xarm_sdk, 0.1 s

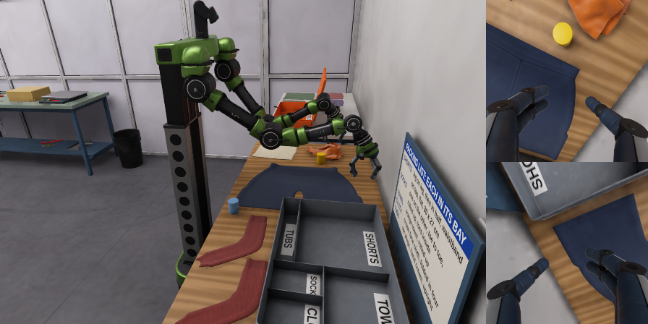R 795 -205 193, 0 0 -100, -96 29 0, 55, tips 0 -36 146, 12 36 147, -12 36 147. L 679 190 194, 0 0 -100, 94 35 0, 55, tips 0 37 145, 12 -35 146, -12 -35 146. Base. Camera 582 -1506 849, -22 88 -42, 97 22 -5
right.set_servo_cartesian([795.2, -205.0, 193.4, 179.9, -0.2, -107.1])
right.set_gripper_position(369)
right.move_thumb(0.0, -36.3, 145.8)
right.move_index(11.5, 35.6, 146.6)
right.move_middle(-11.5, 35.6, 146.6)
left.set_servo_cartesian([679.0, 190.3, 194.4, 180.0, -0.1, 110.3])
left.set_gripper_position(370)
left.move_thumb(0.0, 36.6, 145.2)
left.move_index(11.5, -35.3, 146.3)
left.move_middle(-11.5, -35.3, 146.3)
base.move(0.0, 0.0, 0.0)

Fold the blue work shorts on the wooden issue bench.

right.set_servo_cartesian([794.6, -205.1, 168.9, 179.9, -0.2, -107.2])
right.set_gripper_position(373)
right.move_thumb(0.0, -36.2, 145.7)
right.move_index(11.5, 35.2, 146.7)
right.move_middle(-11.5, 35.2, 146.7)
left.set_servo_cartesian([679.2, 190.2, 169.5, 180.0, -0.1, 110.3])
left.move_thumb(0.0, 36.9, 145.1)
left.move_index(11.5, -35.2, 146.5)
left.move_middle(-11.5, -35.2, 146.5)
base.move(-0.1, -0.1, 0.0)
